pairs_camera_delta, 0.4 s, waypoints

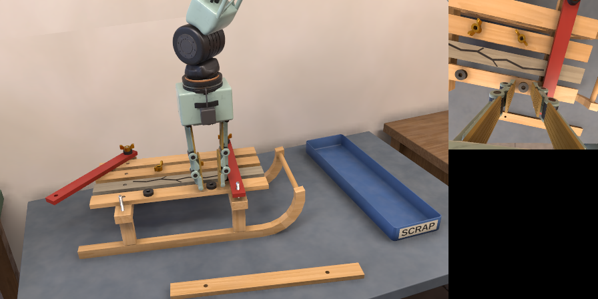R -34 69 1128, 6 88 46, 98 -14 14, 40. Base. Camera 764, -5 -88 -47

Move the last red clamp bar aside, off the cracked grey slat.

position x=+27 y=-35 z=-15 rotation rx=+0.5 ry=-0.3 rz=-0.3 grip=+8 | base forward=+0 left=+0 turn_left=+0.0
